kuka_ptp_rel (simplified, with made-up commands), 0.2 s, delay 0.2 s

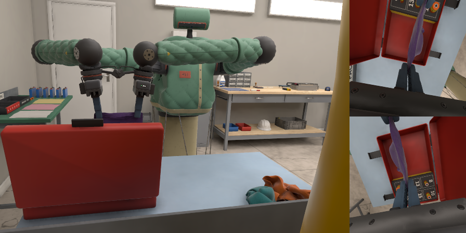R joints 104 74 -101 106 100 -86 -59, 713 -501 299, 1 13 -99, 100 0 1, 5. L joints 99 -5 -95 78 100 -78 -7, 712 -370 299, 1 -13 -99, -100 0 -1, 5. Torso joints 757. Base. Camera 1623 -450 504, -95 23 -22, 22 97 4

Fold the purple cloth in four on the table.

R: PTP_REL {A1 1.93, A2 0.32, A3 1.17, A4 0.89, A5 1.49, A6 -2.72, A7 1.04}
R: GRIP(0.5)
L: PTP_REL {A1 1.85, A2 0.63, A3 1.26, A4 1.21, A5 1.74, A6 -1.08, A7 0.85}
L: GRIP(1.0)
